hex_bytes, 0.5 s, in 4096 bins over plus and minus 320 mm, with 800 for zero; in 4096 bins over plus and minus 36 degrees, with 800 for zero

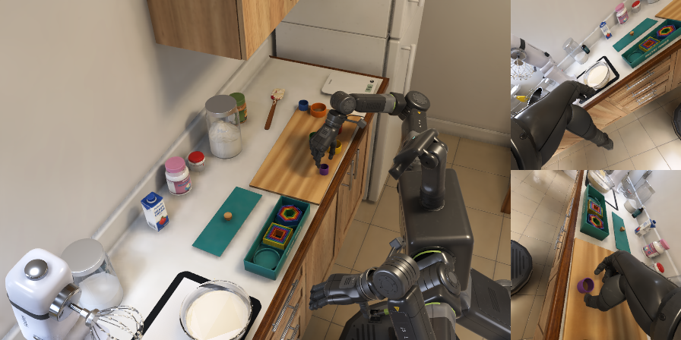R 171 1262 1363, 0 100 0, -74 0 -68, 30, tips 15 15 124, 15 76 125, 6 44 75, -10 40 66, -22 39 60. L 134 1047 640, 0 100 0, 90 0 -43, 96, tips 15 12 123, 21 -106 124, 4 -106 125, -13 -107 122, -28 -104 102. Base. Camera 1331, -4 69 73, 100 6 0

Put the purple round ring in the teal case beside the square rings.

7F97FE8A6800800800ACD800800800800800800800800800800800800800800800800800800800800800000800800800800800800800800800800800800800800800800800800
